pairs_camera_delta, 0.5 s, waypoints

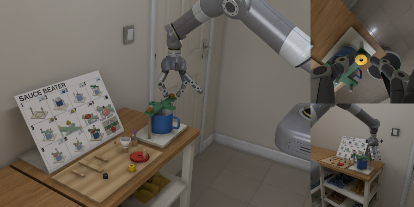R 79 -51 1444, -2 92 38, 98 -5 19, 37, tips 0 -31 176, 30 125 157, 0 29 178, -30 125 157. Camera 669, 3 -93 -38

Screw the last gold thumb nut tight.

position x=-1 y=-1 z=+1 rotation rx=+1.7 ry=-56.2 rz=-23.1 grip=-1 thumb thumb_x=+0 thumb_y=+0 thumb_z=+0 index index_x=+0 index_y=-1 index_z=+1 middle middle_x=+0 middle_y=+0 middle_z=+0 ring ring_x=+0 ring_y=-1 ring_z=+1
